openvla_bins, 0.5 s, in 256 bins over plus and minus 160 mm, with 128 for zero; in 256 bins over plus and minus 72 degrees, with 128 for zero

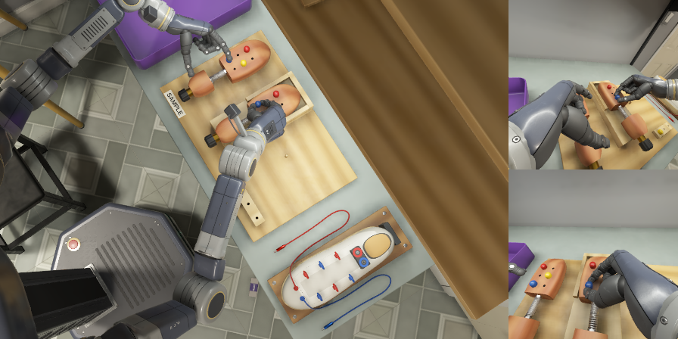R 14 -159 1276, -25 -45 86, 93 -36 8, 4, tips 17 31 124, 17 56 126, 6 45 62, -11 43 56, -22 42 51. L -108 -258 1251, 32 83 45, -92 39 -7, 59, tips 15 4 125, 15 -97 125, 6 -44 74, -10 -40 66, -21 -39 60. Base. Camera 1329, 1 -16 -99

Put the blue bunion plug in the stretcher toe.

129 125 112 128 128 128 24 128 105 135 125 150 137 128 128 128 128 128 128 128 128 128 128 128 128 128 128 128 157 128 128 128 128 128 128 128 128 128 128 128 128 128 128 128 128 128 128
